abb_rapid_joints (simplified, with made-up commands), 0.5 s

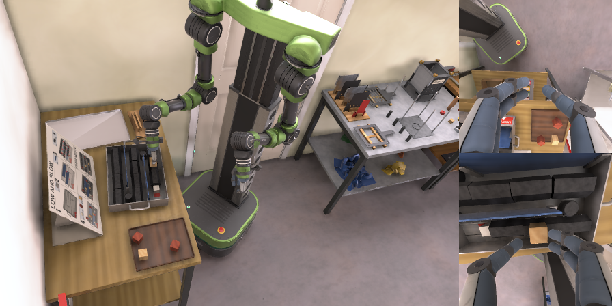R joints 8 -14 120 33 -83 125, 404 -209 112, -1 -1 -100, -65 -76 1, 41, tips 0 -30 145, 12 29 147, -12 29 146. L joints -14 -21 140 -36 -97 -128, 339 222 201, 0 0 -100, 64 77 0, 21, tips 0 20 146, 12 -18 146, -12 -19 147. Torso joints 753. Base. Camera 1219 543 1484, -60 -27 -76, -56 81 16
T_ROB_R: MoveAbsJ [8.2,-14.5,119.7,32.8,-83.2,124.6], v10, fine, tool0;
T_ROB_R: g_MoveTo 41.1;
T_ROB_R: Set_thumb [0.0,-29.5,145.3];
T_ROB_R: Set_index [11.5,28.9,146.5];
T_ROB_R: Set_middle [-11.5,28.5,146.5];
T_ROB_L: MoveAbsJ [-13.9,-20.9,140.0,-35.6,-97.1,-127.6], v10, fine, tool0;
T_ROB_L: g_MoveTo 21.0;
T_ROB_L: Set_thumb [0.0,19.6,145.7];
T_ROB_L: Set_index [11.5,-18.1,146.4];
T_ROB_L: Set_middle [-11.5,-18.8,146.8];
Set_torso [753.1];
Set_base [0.0,0.0,0.0];

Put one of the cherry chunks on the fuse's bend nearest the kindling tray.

T_ROB_R: MoveAbsJ [-2.4,5.1,101.2,34.9,-86.8,112.8], v300, fine, tool0;
T_ROB_R: g_MoveTo 41.0;
T_ROB_R: Set_thumb [0.0,-28.9,145.3];
T_ROB_R: Set_index [11.5,28.6,146.5];
T_ROB_R: Set_middle [-11.5,28.3,146.4];
T_ROB_L: g_MoveTo 20.5;
T_ROB_L: Set_index [11.5,-18.6,146.4];
T_ROB_L: Set_middle [-11.5,-18.9,146.8];
Set_base [0.0,0.1,0.0];
